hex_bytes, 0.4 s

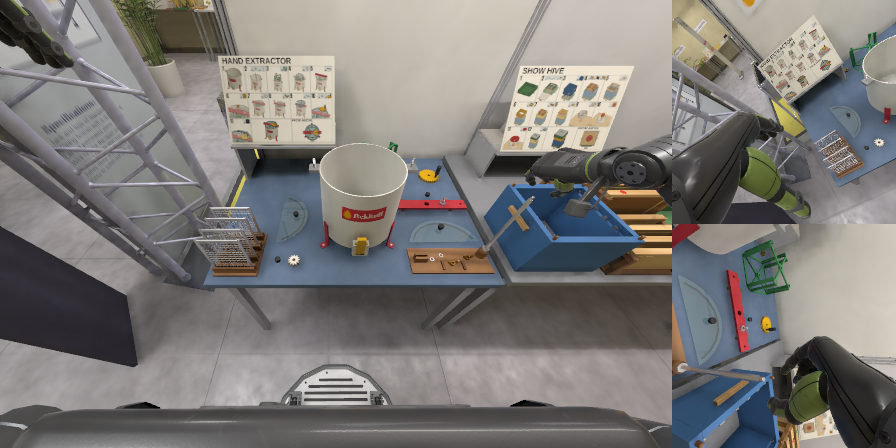R 514 369 425, 50 82 28, -52 2 86, 22, tips 15 21 125, 15 72 125, 7 43 74, -10 40 66, -21 39 60. L -362 84 295, 0 100 0, 0 0 -100, 96, tips 15 12 123, 21 -106 124, 4 -106 125, -13 -107 122, -28 -104 102. Base. Camera 1396, 0 77 64, 100 0 0

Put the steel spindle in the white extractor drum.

83D7F18A08127FE826C738008008008008008008008008008008008008008008008018037FF800800800000800800800800800800800800800800800800800800800800800800
